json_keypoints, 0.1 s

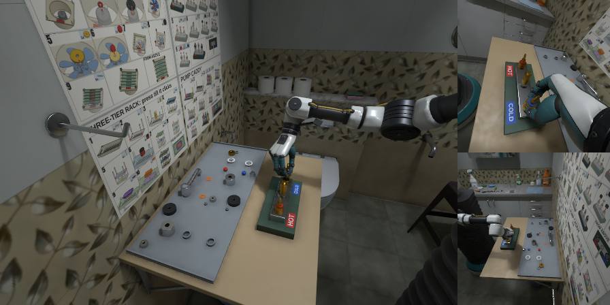R 444 -443 103, -19 19 -96, 71 71 0, 19, tips 16 29 124, 24 63 125, 7 63 125, -10 43 56, -22 42 50. Base. Camera 582 246 638, 9 -83 -55, -100 -9 -3
{"arm": {"points": [467.3, -465.5, 218.9, 430.5, -456.4, 103.4, 458.2, -428.7, 103.4], "thumb": [15.7, 28.8, 124.4], "index": [24.0, 63.3, 124.9], "middle": [6.5, 62.6, 124.9], "ring": [-10.2, 43.1, 56.1], "little": [-21.8, 41.8, 50.4]}, "base": [0.0, 0.0, 0.000]}

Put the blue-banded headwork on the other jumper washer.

{"arm": {"points": [468.1, -465.6, 217.9, 436.5, -451.4, 102.3, 453.8, -434.1, 102.3], "thumb": [17.6, 49.8, 117.4], "index": [22.4, 54.2, 122.1], "middle": [5.7, 52.5, 121.2], "ring": [-10.6, 42.6, 55.9], "little": [-21.4, 41.8, 50.3]}, "base": [0.1, 0.1, 0.000]}
